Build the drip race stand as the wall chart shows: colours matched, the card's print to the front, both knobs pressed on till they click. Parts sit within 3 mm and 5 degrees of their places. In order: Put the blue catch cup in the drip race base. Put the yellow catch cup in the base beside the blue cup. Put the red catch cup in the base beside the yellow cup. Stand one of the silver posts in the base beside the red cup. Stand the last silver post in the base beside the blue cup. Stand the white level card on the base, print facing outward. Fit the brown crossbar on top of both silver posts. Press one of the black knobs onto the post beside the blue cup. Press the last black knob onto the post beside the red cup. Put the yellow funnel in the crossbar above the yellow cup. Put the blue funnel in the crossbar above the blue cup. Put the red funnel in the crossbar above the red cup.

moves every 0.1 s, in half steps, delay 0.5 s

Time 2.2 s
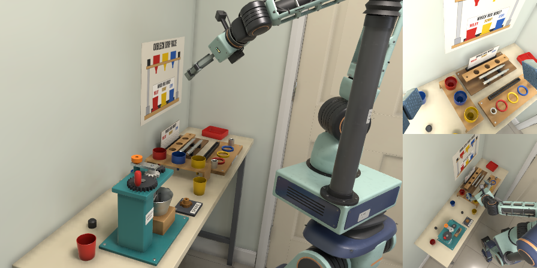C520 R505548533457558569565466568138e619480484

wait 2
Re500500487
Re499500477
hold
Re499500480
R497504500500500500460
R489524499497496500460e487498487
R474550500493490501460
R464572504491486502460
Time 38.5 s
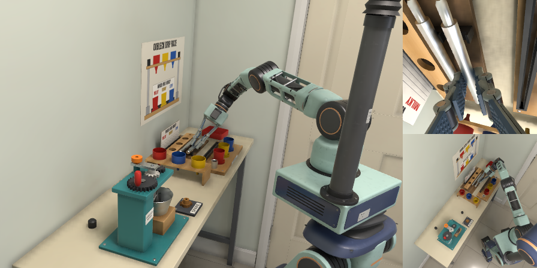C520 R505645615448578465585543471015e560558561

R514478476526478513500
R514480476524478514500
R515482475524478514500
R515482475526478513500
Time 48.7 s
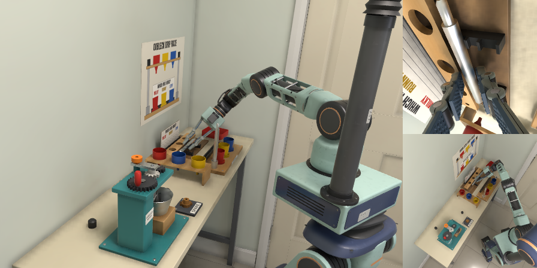C520 R497648618436571469577558474020e562563562

R504476499
R510452500502500499500
R515440509513500494500
R518442519524500491500
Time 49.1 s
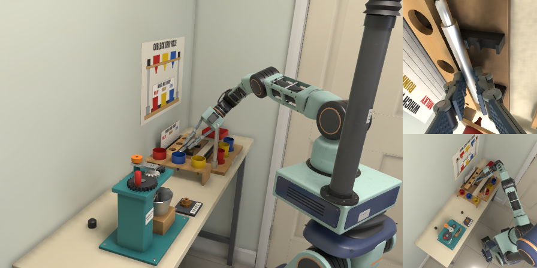C520 R497648618436571469577558474015e562563562

R519450526528502487500
R517460527531502485500
R520466528533502486500
R523470525533502486500
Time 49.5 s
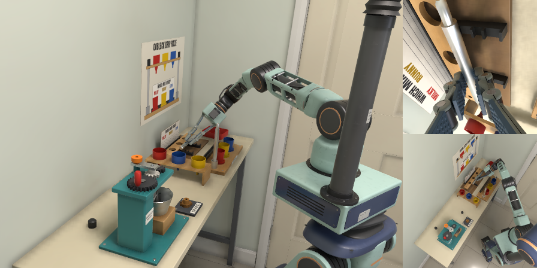C520 R499640619437573472578558476015e561553560

R529476523534502485500
R532480517534500485500
R535486515533500486500
R539488512533502486500
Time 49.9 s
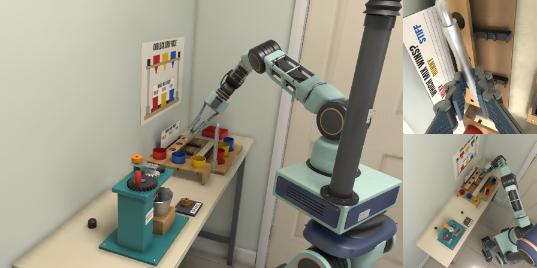C520 R502631624443582489582555486015e557540554

R539490510533502486500
R540490508533502486500
R543494509533502486500
R543494506534502488500
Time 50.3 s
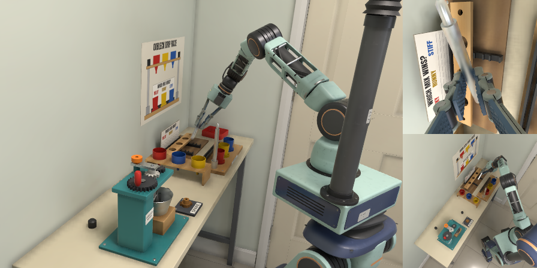C520 R510626629453587514588547501015e553524542

R542494504534502488500
R543496506530502486500e514476483
R544500503527502486500e485492476
R540502501524500488500e455510467
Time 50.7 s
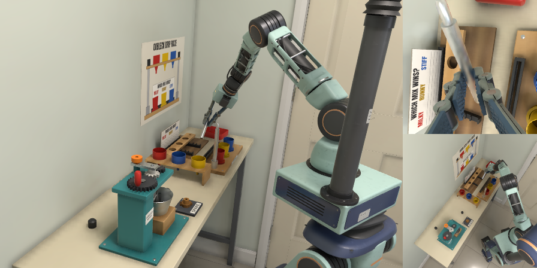C520 R519624631462585537592537510015e553514534

R538500502527502488500e429528457
R542498504531502487500e410550447
R548494508535502486500e399572443
R548492508535502486500e403588445
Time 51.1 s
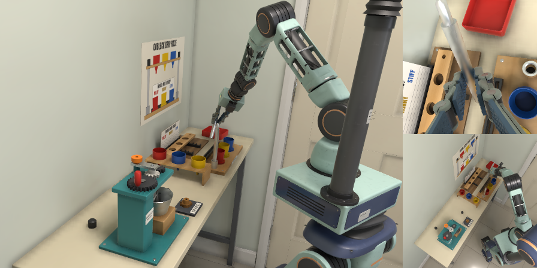C520 R528623632470577556595525516015e555509529

R545492507534504488500
R535494505528502490500
R525496503519502492500
R514500501510502497500
